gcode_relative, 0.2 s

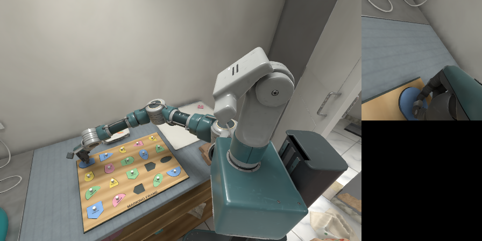R 738 -249 33, 2 2 -100, 94 -35 1, 1, tips 15 36 124, 16 59 125, 7 44 64, -10 41 57, -22 41 52. Base. Camera 190 276 735, 6 -80 -60, -100 -9 2

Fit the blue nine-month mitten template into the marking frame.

G91 G1 X0.8 Y1.2 Z-1.6 A-1.9 B0.6 C0.0 S0.0
